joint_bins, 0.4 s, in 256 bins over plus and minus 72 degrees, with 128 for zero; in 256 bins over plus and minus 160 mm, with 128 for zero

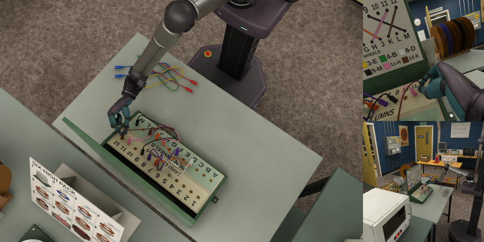R joints 7 75 -15 79 -29 -64 83, 749 -60 946, 60 67 -44, 80 -51 32, 0, tips 16 38 124, 16 55 125, 6 44 69, -9 40 61, -21 40 54. Torso joints 789. Base. Camera 912 356 2192, -25 -20 -95, -60 80 -1

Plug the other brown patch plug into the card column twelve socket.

128 134 129 124 134 123 119 0 128 128 128 128 128 128 128 128 125 127 129 126 128 129 126 128 128 128 128
